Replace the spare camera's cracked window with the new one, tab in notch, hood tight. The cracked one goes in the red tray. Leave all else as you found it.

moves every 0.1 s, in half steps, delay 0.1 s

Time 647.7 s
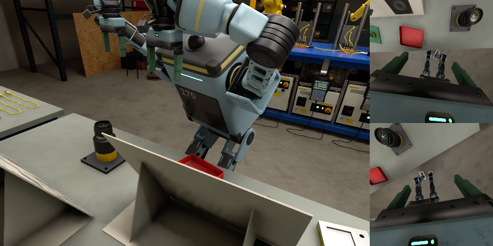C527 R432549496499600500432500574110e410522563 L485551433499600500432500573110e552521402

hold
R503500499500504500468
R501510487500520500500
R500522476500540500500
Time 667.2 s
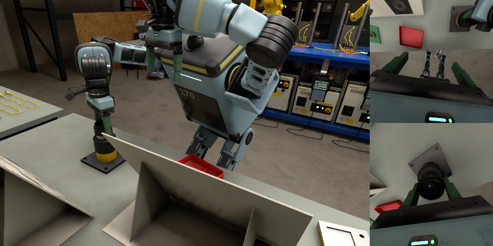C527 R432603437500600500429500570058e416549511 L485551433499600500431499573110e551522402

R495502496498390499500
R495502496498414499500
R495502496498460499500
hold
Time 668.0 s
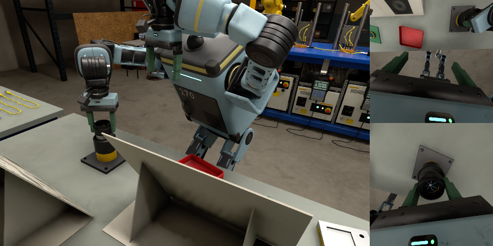C527 R431603437500600501400500496058e415551511 L485551433499600500431499573110e551522402

hold
hold
R502498501498526499500
R500498500500570500500
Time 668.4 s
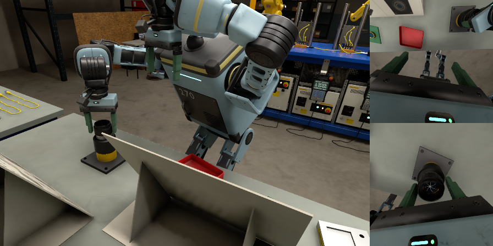C527 R431603436500600500400500499069e415552511 L485551433499600500431499573110e551522402

R498500499500600500500e503482503
R500500500500610500500
R500498500501612498500
R502500501501612498500
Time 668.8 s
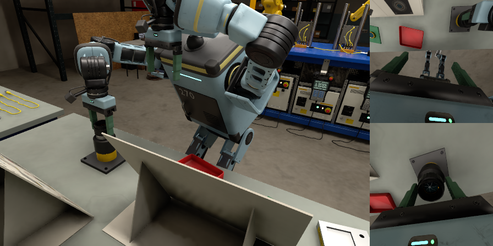C527 R431603436500600499425500566069e415549511 L485551433499600500431499573110e551521402

R500500500500610500500
R500500500500610500500
R500500500501610498500e504486500
R500500500501610498500
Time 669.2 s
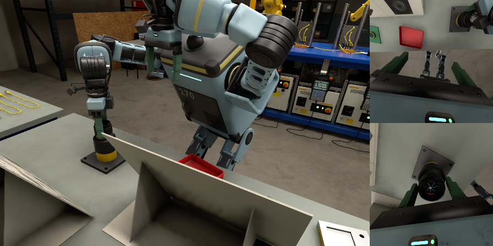C527 R431603436500600499499501600069e416547511 L485551433499600500431499573110e551521402

R500500500502610501500
R500500500502612501500
R500500500500610500500e506482502
R500500500500610500500
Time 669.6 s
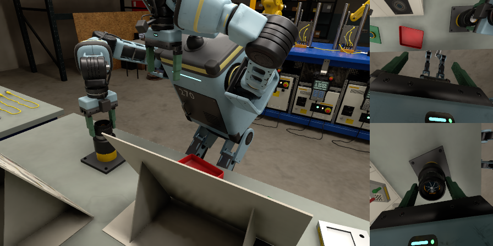C527 R431603436500600500573500568069e417544511 L485551433499600500431499573110e551522402

R500498500500610500500
R498500499500610500500
R498500499500612500500e510478502
R500500500500612500500
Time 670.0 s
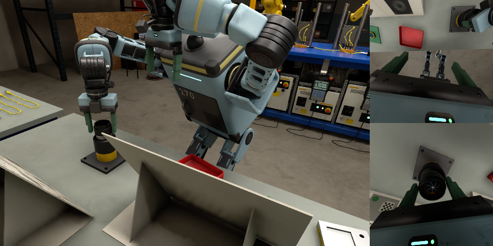C527 R431603436500600500600500492069e418541511 L485551433499600500431499573110e551521402

R502500501500610500500
R500498500500610500500
R497500501501612498500
R500500500501610498500e516476498
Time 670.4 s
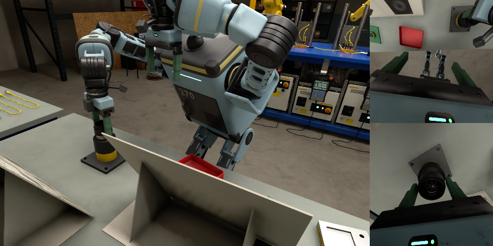C527 R431603436500600500560500420069e421536511 L485551433499600500431499573110e551522402

R500500500500610500500
R501498498500610500500
R500500500500586500500
R500500500500542500500
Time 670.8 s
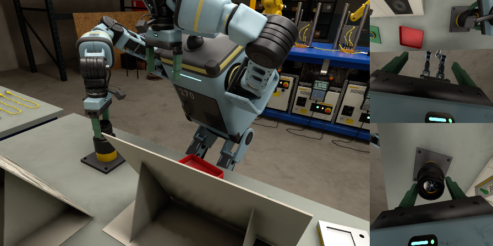C527 R431603436500600499484499401069e424531511 L485551433499600500431499573110e551522402

hold
R500500500
hold
R500500500500498500460
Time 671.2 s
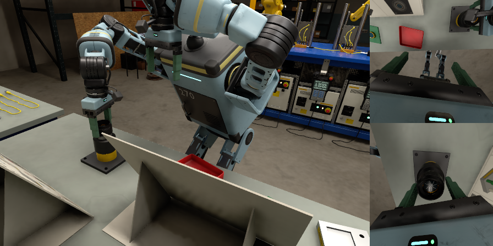C527 R431603436500600499474499404069e425530511 L485551433499600500431499573110e551522402

R500500500500500500460
R500500500500500500460
R499500497500500500490
R499500497500474500490
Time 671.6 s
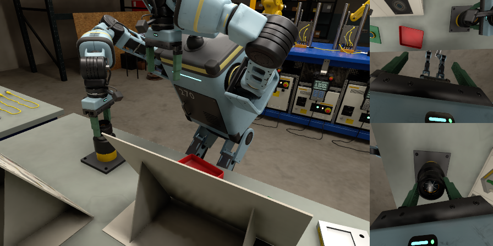C527 R431603437500600500474500403058e425530511 L485551433499600500431499573110e551522402

R499500497500432500490
R499500497500400500500
R500498500500390500500
R500498500500390500500e488516503
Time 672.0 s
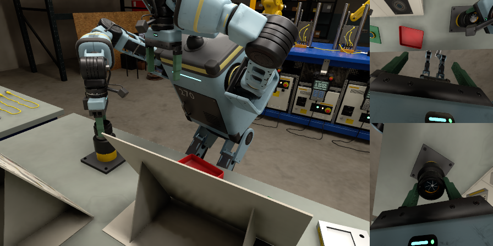C527 R431603436500600500528500404058e423533511 L485551433499600500431499573110e551522402

R500498500500390500500
R500498500500390500500
R499498502498390499500
R499496502498390499500
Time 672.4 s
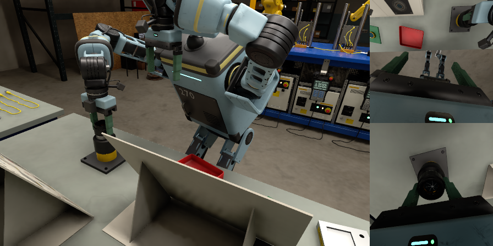C527 R431603436500600500590500456058e420538511 L485551433499600500431499573110e551521402

R498496504500390500500e492512503
R497496503500392500500
R497496503500390500500
R497496503498392499500
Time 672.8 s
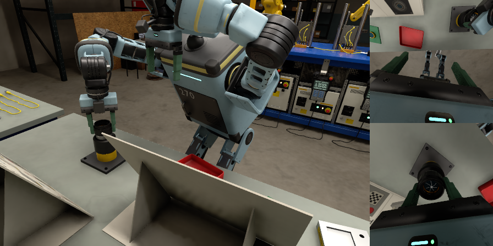C527 R432603436500600500593500536058e418541511 L485551433499600500431499573110e552521402

R495496502498390499500e494508504
R495494502499390502500
R493494501499390502500
R493494501499390502500
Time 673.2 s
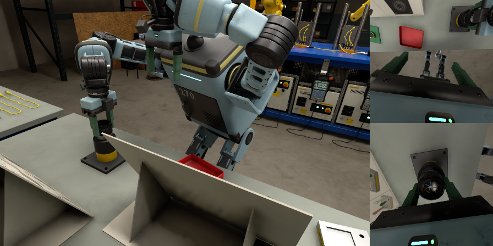C527 R432603436501600500536500593058e417544511 L485551433499600500431499573110e551522402

R494494499499392502500
R494494499499392502500
R494494499497390501500e497504501
R494492498497390501500
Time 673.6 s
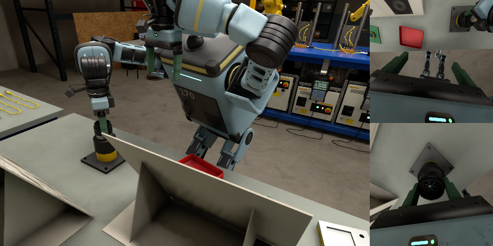C527 R432603437501600500455500590058e416548511 L485551433499600500431499573110e551521402

R494492498497390501500
R494492498497392501500
R495492496496392500500
R495492496496416500500
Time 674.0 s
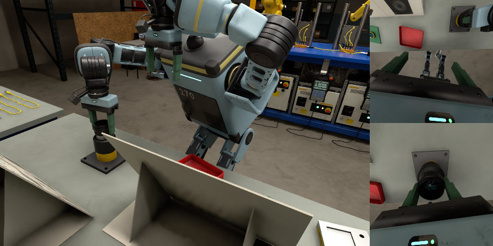C527 R431602437500600501404500527058e415550511 L485551433499600500431499573110e551522402

R497498497498458499500
hold
hold
hold
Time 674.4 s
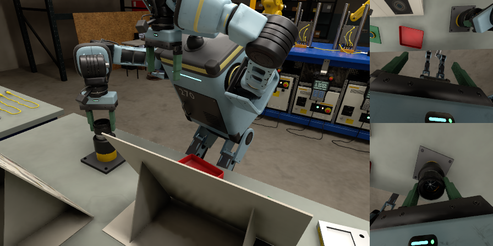C527 R431602437501600500400501499058e415552511 L485551433499600500431499573110e551522402

R499480497
R496462500499502502500e506472502 L496502498500500500460
R485452515499508502500 L482516501500498500460
R473456536500512500500 L461532505500494500460
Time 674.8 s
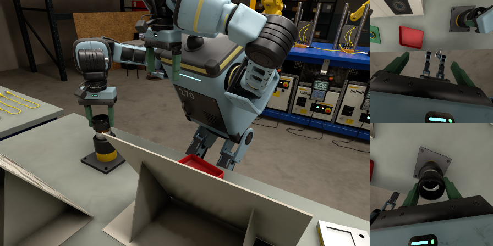C527 R431596437500600500400500500058e415549511 L484552433499600500431499573098e551522402

R455466559500516500500 L436548507500490500464
R440476572500518500500 L420558509500488500500
R435484581501520498500 L412562508500488500500
R436490581501520498500 L408560506500488500500e424516524
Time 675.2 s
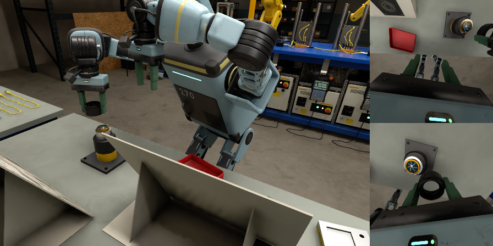C527 R420590450500600499401500512058e409545523 L469563434500600500426500567055e541524403

R436492581502520501500e469496582 L405560507500488500500
R440494579502518501500e475496583 L407558508499488502500
R446496570500516500500e480502572 L408556506499488502500
R455500559500514500500e485506559 L409558504499488502500
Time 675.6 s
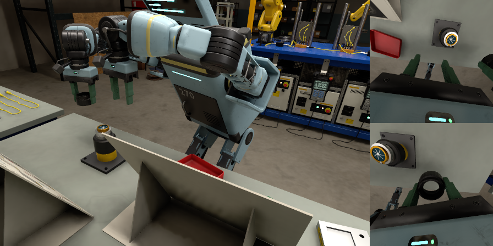C527 R407588468500600499404500526058e401545541 L449576436500600500420500560055e524529409

R467498540500510500500e491504540 L420556504499490502500
R481498524502506501500e496502524 L437548503500492500500
R493498510e500496511 L460536502500494500500
Re500498504 L480528500499496502500
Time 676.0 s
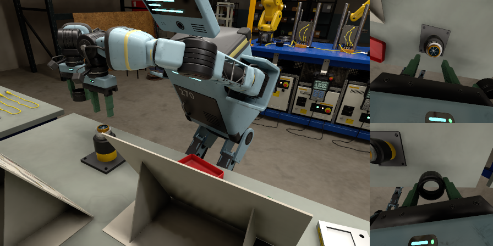C527 R401588476500600500405500533058e399546551 L433587436501600500416500554055e509536417

L492514499
R500500500
hold
hold
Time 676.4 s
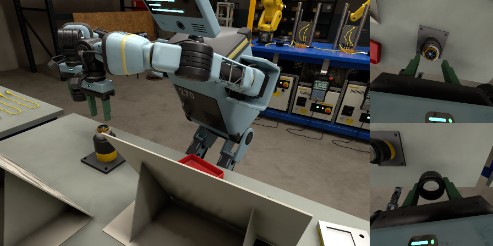C527 R401588476500600500405500533058e399546551 L432590436500600500415500553055e507538418

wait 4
R498500499
hold
hold
hold
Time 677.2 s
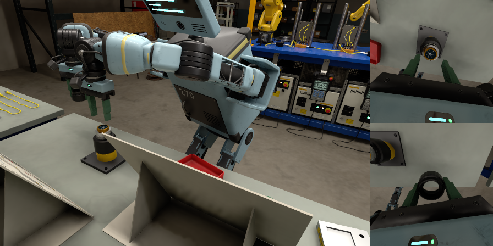C527 R400588476500600500405500533058e399546551 L432589436500600500415500553055e507538418

L502518501500498500494
L504534500
L503538499
L502534501500498500500
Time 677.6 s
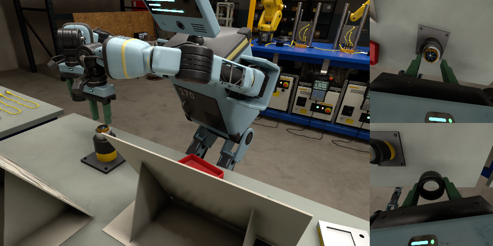C527 R400588476500600500405500533058e399546551 L432594436500600500415500553049e507540417

L500528500
L500522500
hold
hold
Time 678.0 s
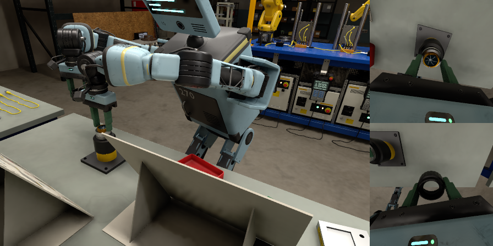C527 R400588476500600500405500533058e399546551 L432600437500600500415500552049e507543416

L500500500500500500460
L500500500500500500460
L500500500500500500460
L500500500500500500490
